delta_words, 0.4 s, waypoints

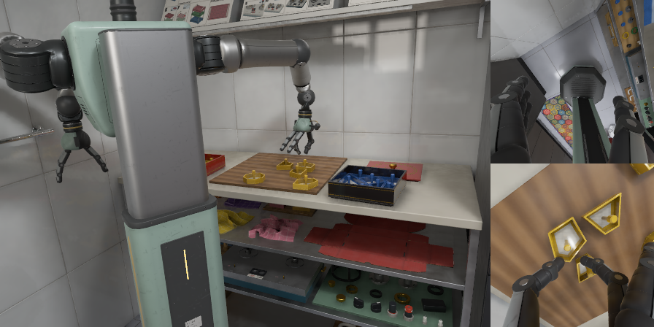R 228 397 1562, -10 99 -7, -81 -12 -57, 24, tips 0 -21 145, 23 102 130, 0 20 146, -23 102 129. L -593 329 1201, 0 100 0, 87 0 50, 126, tips 0 76 145, 23 -74 147, 0 -74 147, -23 -74 147. Base. Camera 495, -2 27 96, 100 7 0

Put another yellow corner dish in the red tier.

R right 10 down 11 near 3 tipaway 0 open 1t500500500i500500500m500500500r500500500 L right 0
